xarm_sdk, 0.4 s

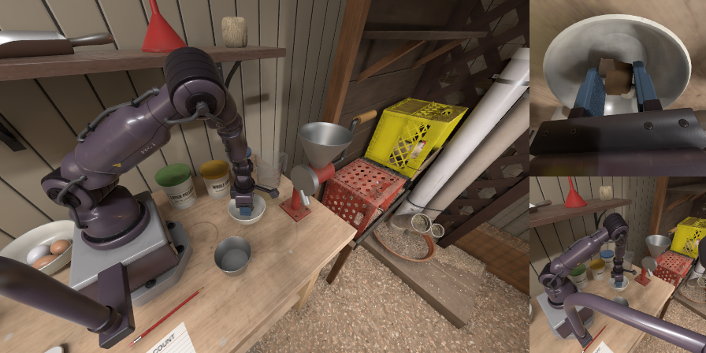R 326 -32 45, -1 1 -100, -62 -78 -1, 36. Camera 122 -412 537, 47 62 -63, 80 -60 0
arm.set_servo_cartesian([325.6, -31.8, 44.9, -179.7, 0.6, -38.6])
arm.set_gripper_position(328)

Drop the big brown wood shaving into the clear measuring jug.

arm.set_servo_cartesian([326.2, -33.9, 56.0, -179.4, 2.1, -55.9])
arm.set_gripper_position(318)
